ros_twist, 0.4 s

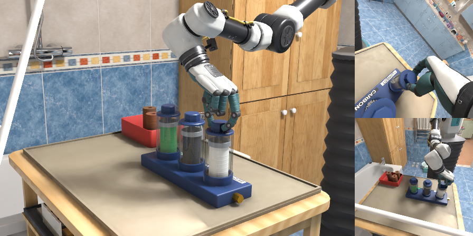R 582 -291 988, 1 -1 -100, 13 99 -1, 29, tips 17 23 124, 18 68 125, 6 66 124, -10 40 60, -21 40 55. Base. Camera 1429 112 1244, -83 -50 -25, -52 85 0

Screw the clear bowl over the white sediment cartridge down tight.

twist: {linear: {x: -0.003, y: -0.002, z: -0.001}, angular: {x: 0.00, y: 0.00, z: -1.48}}
gripper: {position: 0.014}
thumb: {thumb_x: -0.002, thumb_y: 0.003, thumb_z: -0.004}
index: {index_x: 0.002, index_y: -0.001, index_z: 0.000}
middle: {middle_x: 0.000, middle_y: 0.000, middle_z: 0.000}
ring: {ring_x: 0.000, ring_y: 0.003, ring_z: -0.006}
little: {little_x: -0.002, little_y: 0.000, little_z: -0.007}
cmd_vel: {linear: {x: 0.000, y: 0.000}, angular: {z: 0.000}}
